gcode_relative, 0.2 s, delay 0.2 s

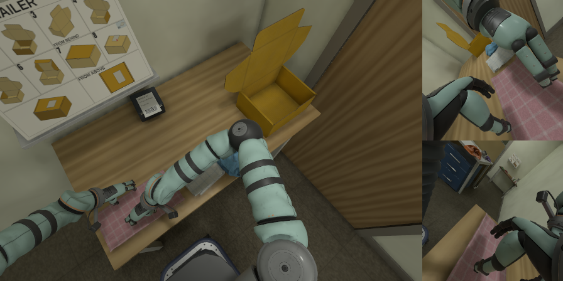R 387 -15 82, 0 3 -100, 16 99 3, 61, tips 13 2 105, 18 76 106, 3 77 106. L 492 3 83, 0 -3 -100, -13 99 -3, 61, tips 12 -2 104, 18 -76 105, 3 -76 105. Base. Camera 196 -133 897, 32 -28 -91, -60 -80 3

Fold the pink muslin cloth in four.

T1 G91 G1 X-0.6 Y2.4 Z-24.1 A0.2 B0.1 C2.1 S61.2
T2 G91 G1 X0.3 Y-1.9 Z-23.8 A-0.1 B-0.2 C-1.8 S61.5
